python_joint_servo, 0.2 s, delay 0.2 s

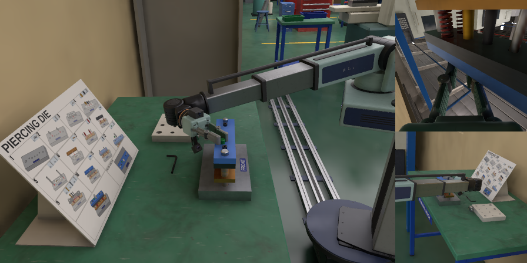R joints -42 83 176 176 88 -108 82, 447 653 143, -87 49 0, -49 -87 0, 14. Torso joints 614. Base. Camera 175 1352 556, 39 -80 -46, -91 -42 -4
arm.servo_j([-0.738, 1.447, 0.176, 0.176, 1.531, -1.893, 1.440])
arm.gripper.move(0.014)
torso.move(0.614)
base.move(0.000, 0.000, 0.000)

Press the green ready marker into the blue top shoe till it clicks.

arm.servo_j([-0.738, 1.446, 0.176, 0.176, 1.533, -1.893, 1.440])
arm.gripper.move(0.029)
